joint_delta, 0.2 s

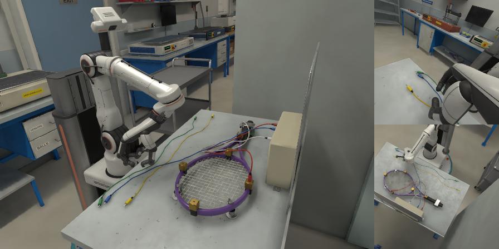R joints 7 -13 121 -71 123 117, 330 -175 76, 12 -25 -96, -93 -37 -2, 9, tips 24 45 155, 25 88 156, 9 62 105, -14 57 94, -30 56 84. Torso joints 288. Base. Camera 870 -755 619, -43 79 -44, 89 46 -5

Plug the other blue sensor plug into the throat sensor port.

R572502527477495507501t500500500i500500500m500500500r500500500l500500500 B500500500
